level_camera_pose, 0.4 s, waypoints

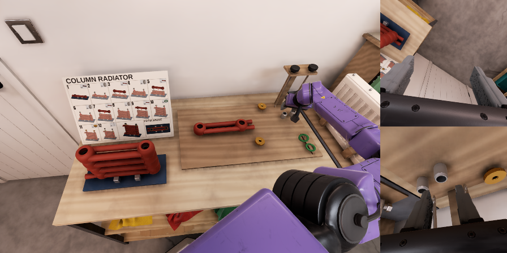R 474 614 600, 12 87 48, -97 0 25, 40. L -540 234 74, 0 100 0, -84 0 -54, 94. Base. Head -33 52. Camera 694, 0 78 62, 100 0 0
R618653400512587548403500525040 L365558268500600500416500446094 B500500500 E500500

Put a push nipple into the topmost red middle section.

R619663400512587548403500525040 L365558269 E501500
